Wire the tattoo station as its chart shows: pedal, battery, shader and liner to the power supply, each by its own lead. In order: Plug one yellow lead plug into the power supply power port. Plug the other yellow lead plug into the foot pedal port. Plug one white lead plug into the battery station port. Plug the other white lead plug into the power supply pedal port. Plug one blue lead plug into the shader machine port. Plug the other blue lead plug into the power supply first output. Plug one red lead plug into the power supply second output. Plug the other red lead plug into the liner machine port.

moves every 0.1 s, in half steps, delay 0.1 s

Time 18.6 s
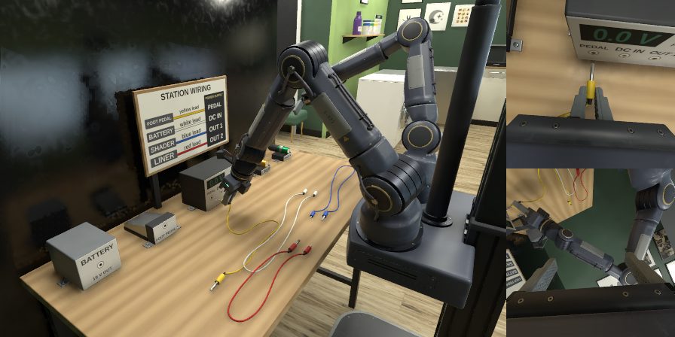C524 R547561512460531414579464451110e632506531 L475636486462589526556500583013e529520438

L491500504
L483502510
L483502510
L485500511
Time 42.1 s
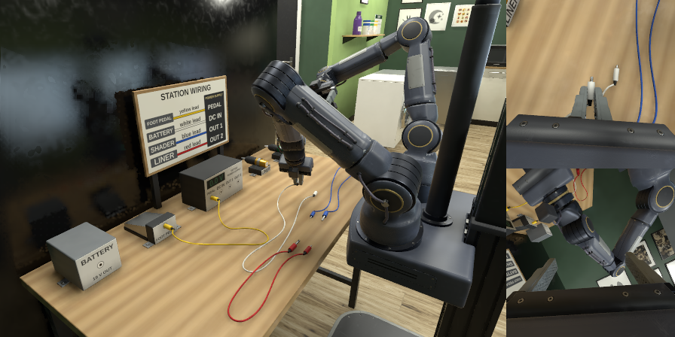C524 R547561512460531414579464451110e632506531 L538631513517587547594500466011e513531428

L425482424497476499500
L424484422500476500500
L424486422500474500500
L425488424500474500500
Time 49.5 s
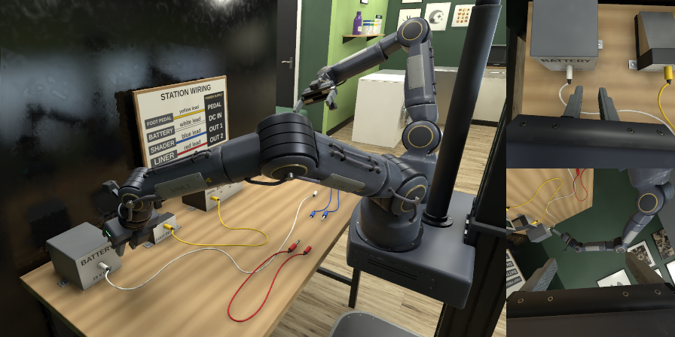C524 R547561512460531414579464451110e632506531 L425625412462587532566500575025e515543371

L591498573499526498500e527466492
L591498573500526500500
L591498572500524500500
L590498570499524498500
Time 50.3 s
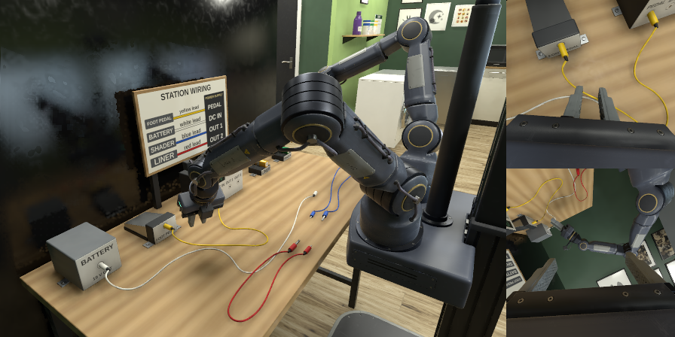C524 R546561512460531414579464451110e632506531 L464625443477587543589500546025e524529373

L590498570499526498500
L591498572500526500500
L591498572500524500500
L590498570500524500500e493490529
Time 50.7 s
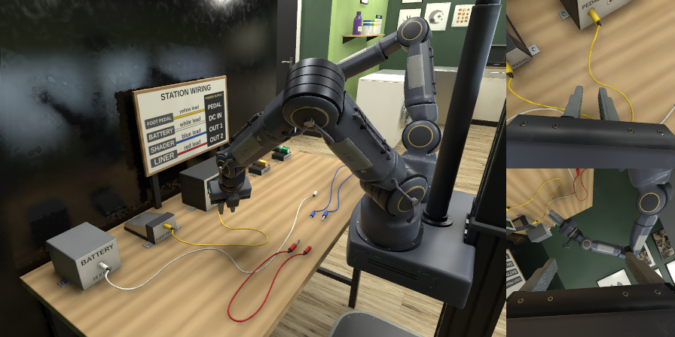C524 R546561512460531414579464451110e632506531 L481625456485588546595500531025e525526378

L592498571499526498500
L590498570499526498500
L590498570500526500500
L592500569500526500500
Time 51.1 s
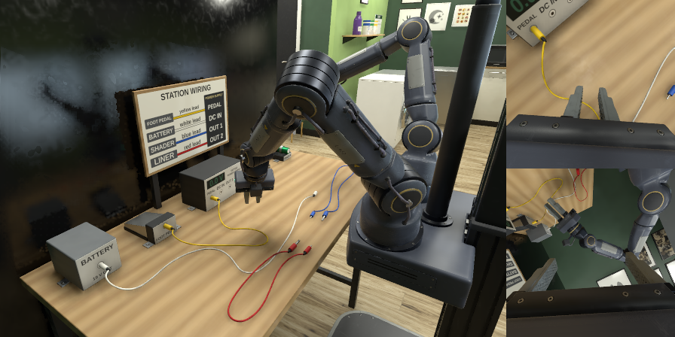C524 R546561512460531414579464451110e632506531 L500625471494588547599500512025e523523385

L592502571500526500500
L589502568500524500500
L590504570500524500500
L589506568500524500500
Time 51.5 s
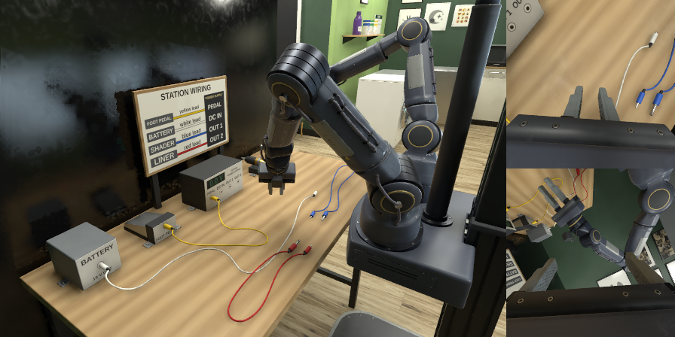C524 R547561512460531414579464451110e632506531 L522626489504588547600500491025e521521404

L588506566500524500500e488506577
L588506566500524500500e491510578
L585508565500524500500e498512584
L581508560500524500500e503512582
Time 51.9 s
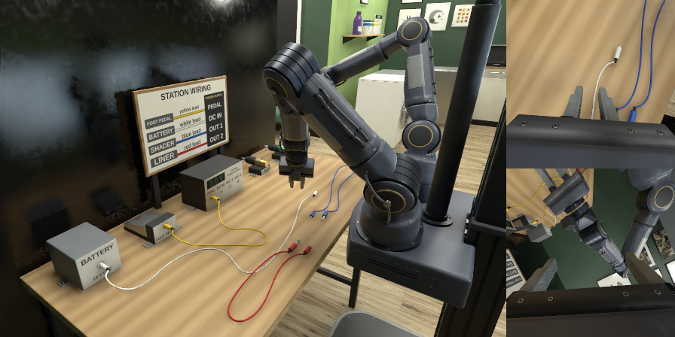C524 R547561512460531414579464451110e632506531 L539628501511588545597500475025e519522417

L572508554500520500500
L552506538500514500500
L535502524500510500500
L517500510
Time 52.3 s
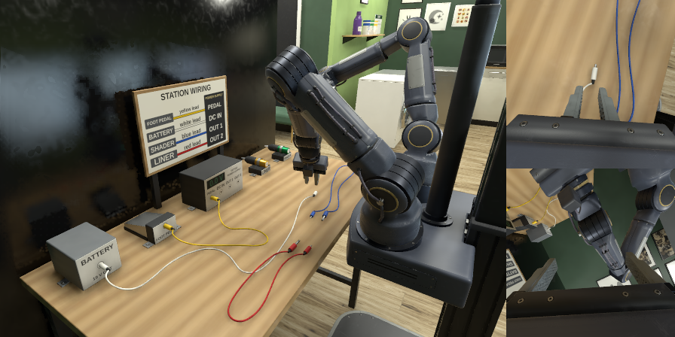C524 R547561512460531414579464451110e632506531 L553630512517589543593500462025e521524432

hold
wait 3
L501500497
L500500496
hold
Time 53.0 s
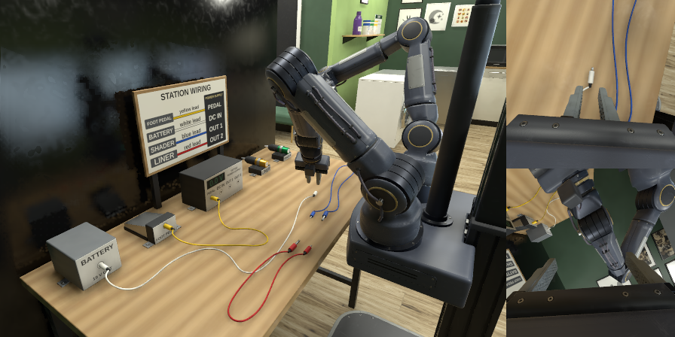C524 R547561512460531414579464451110e632506531 L554630512518589543592500461025e521524434

hold
hold
L505518507500504500500
L509538516500506500500
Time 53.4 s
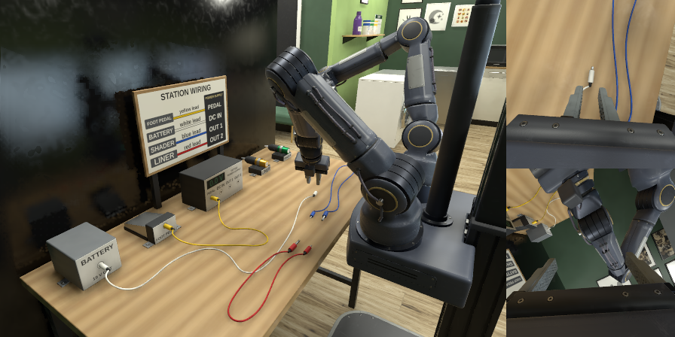C524 R547561512460531414579464451110e632506531 L554630512518589543592500461025e521524434

L513556525500506500500
L514564527500504500500
L512552523500502500500
L508532514
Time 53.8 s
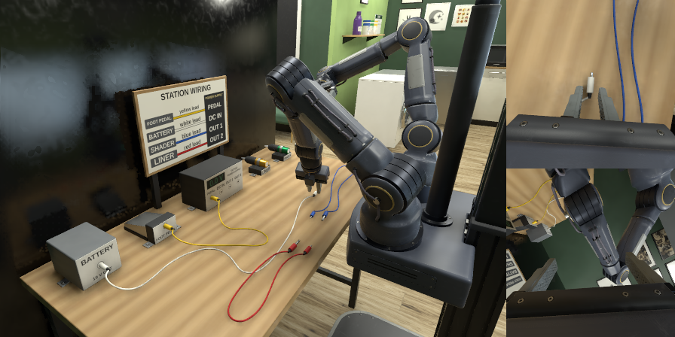C524 R547561513460531414579464451110e632506531 L556643518520589541590500457025e522530446

L504516505
hold
hold
L501498497500500500476
hold
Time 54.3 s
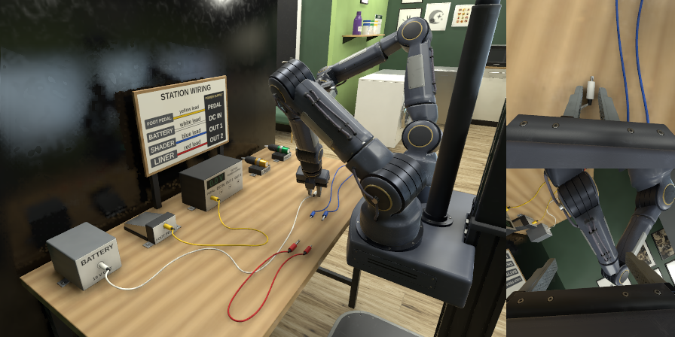C524 R547561512460531414579464451110e632506531 L557646519520589542590500457025e524532451

hold
hold
hold
hold
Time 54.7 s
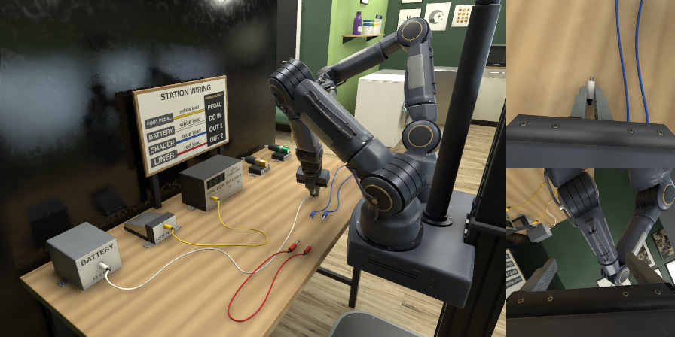C524 R547561512460531414579464451110e632506531 L557646519520589542590500457011e524532451

L501496497
L500484496
L498470490
L496456486
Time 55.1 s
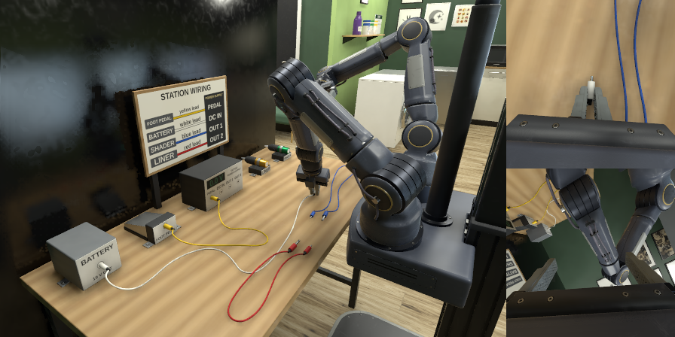C524 R547561513460531414579464451110e632506531 L557644519520589542590500457011e523531450

L495448485
L496456486
L498472490
L500486496
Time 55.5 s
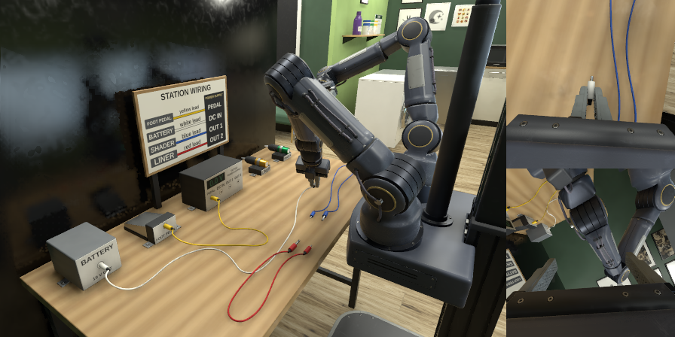C524 R547561512460531414579464451110e632506531 L556634516520589542590500457011e521528441

hold
hold
hold
L482490495500490500500
L460480489500478500500
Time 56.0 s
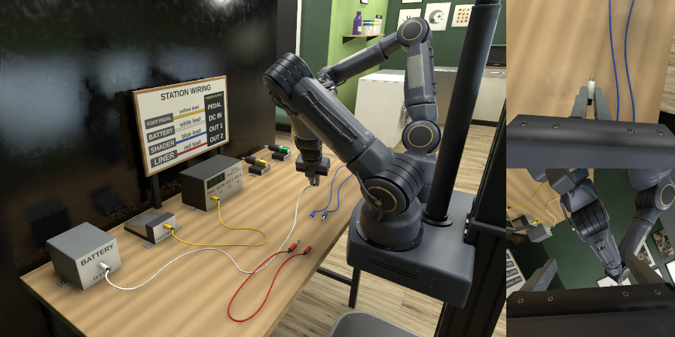C524 R547561512460531414579464451110e632506531 L556633516520589542590500457011e520528439

L435472481500464500500
L415470476501452502500
L405472474501444502500e530462463
L405480472500444500500e528470475
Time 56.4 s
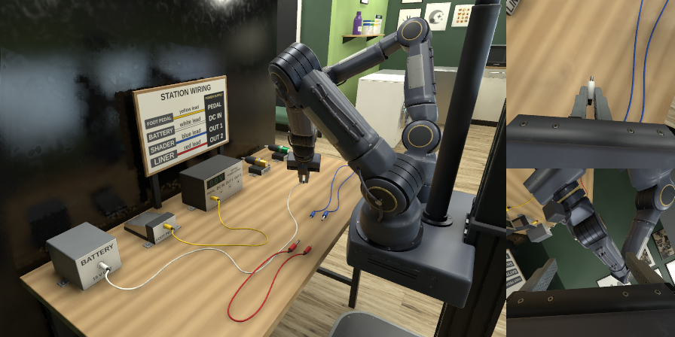C524 R547561512460531414579464451110e632506531 L539627512506589546599500487011e526519430

L402490471500444500500e528474490
L400494472500444500500e529478502
L400498472500444500500e527484512
L401500469499444503500e523490518
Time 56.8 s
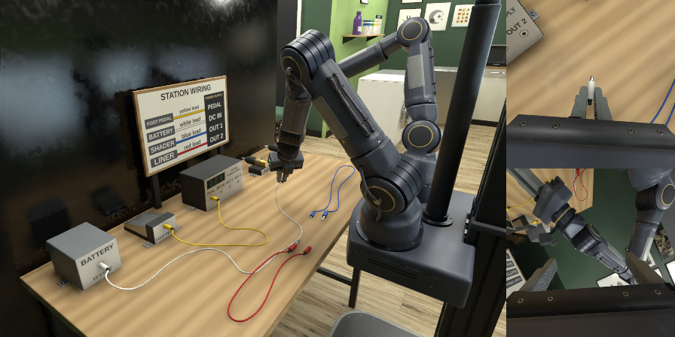C524 R547561512460531414579464451110e632506531 L518625507487589544596499529011e531514429

L403500468499444503500e517494523
L402504467500442500500
L406512469500444500500
L407520473499448503500
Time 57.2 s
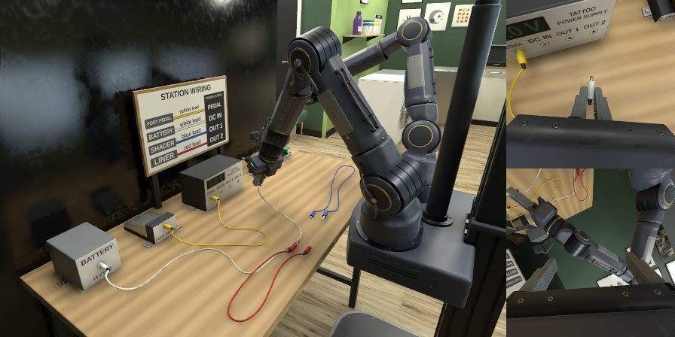C524 R547561512460531414579464451110e632506531 L496626500470589535575499566011e533514435

L419530485499462503500
L436538500500476500500
L457536506500488500500
L478524510
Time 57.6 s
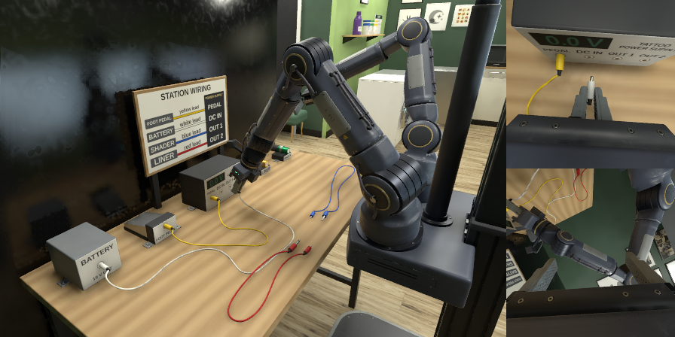C524 R547561512460531414579464451110e632506531 L481633498462589526557500582011e530519441

L492510506
hold
hold
L504500498
L502500499
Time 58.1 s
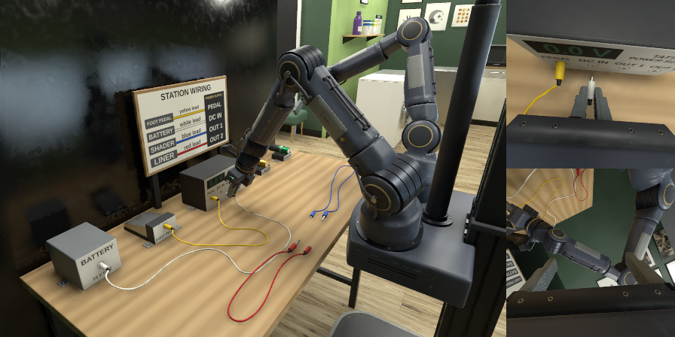C524 R547561512460531414579464451110e632506531 L478636500462589526556500583011e528523444

L493500503
L484498509
L483498510
L484498509
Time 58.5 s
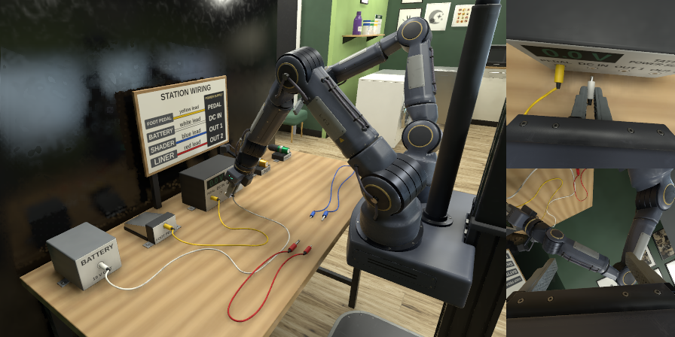C524 R547561512460531414579464451110e632506531 L476636501462589525556500583011e527524444

L488500507
L492500506
L493500505
hold
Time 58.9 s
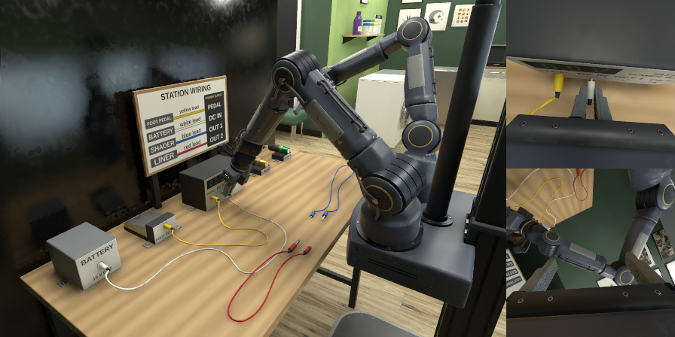C524 R547561512460531414579464451110e632506531 L474636503462589525556500583011e525525444

hold
L496498502
L495496502
L488496507
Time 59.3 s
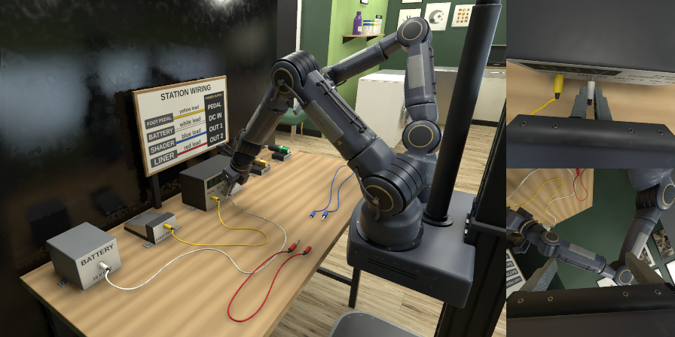C524 R547561512460531414579464451110e632506531 L473636503462589525556500583011e525526444

L481496513
L481496513
hold
hold
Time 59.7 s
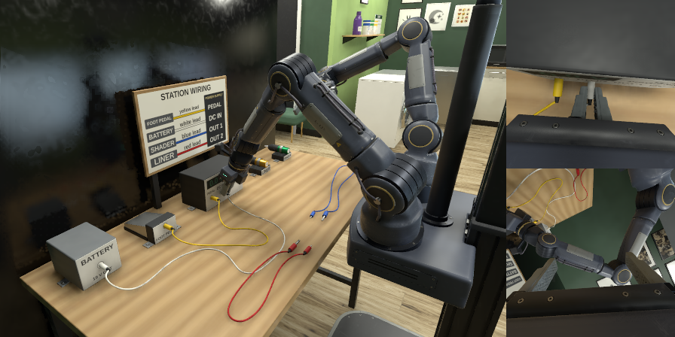C524 R547561512460531414579464451110e632506531 L472636504463590524556500583011e523527443

L496496502
L505496496
hold
hold
